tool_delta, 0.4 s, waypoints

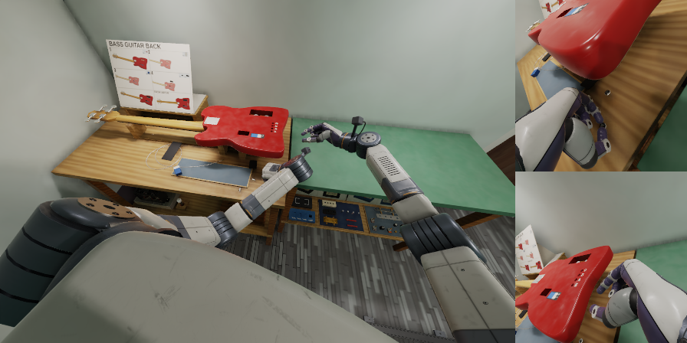R 192 472 532, -91 41 7, 8 0 100, 10, tips 15 29 125, 16 65 125, 6 44 74, -10 40 66, -21 39 59. L 71 634 436, 7 99 10, 82 0 -58, 1, tips 17 -34 106, 19 -56 108, 6 -44 68, -10 -40 61, -21 -40 54. Base. Head 26 53. Camera 1440, 0 80 60, 100 0 0

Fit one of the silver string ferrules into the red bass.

R500500500500500500501t500500500i499500501m500500500r500500500l500500500 L502500468500505511499t500497498i501504498m500499499r500499498l500500500 B500500500 E499500
